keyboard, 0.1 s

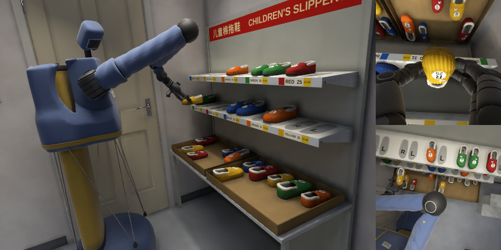R -27 260 1697, 61 74 28, -42 0 91, 63, tips 0 -43 176, 15 43 178, -15 42 178. Base. Camera 729, -2 26 97, 100 9 0

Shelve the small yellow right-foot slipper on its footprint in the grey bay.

> d2 r24 s3 x15
